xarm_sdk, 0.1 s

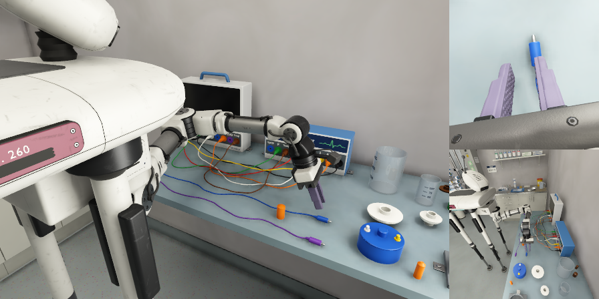R 613 -347 53, 3 -39 -92, -100 -6 -1, 24. Base. Camera -103 -472 535, 77 47 -42, 51 -86 -2
arm.set_servo_cartesian([612.8, -346.7, 53.1, -179.6, -23.3, -86.6])
arm.set_gripper_position(183)
base.move(0.0, 0.0, 0.0)

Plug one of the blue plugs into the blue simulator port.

arm.set_servo_cartesian([602.4, -349.4, 43.6, -179.8, -23.5, -90.1])
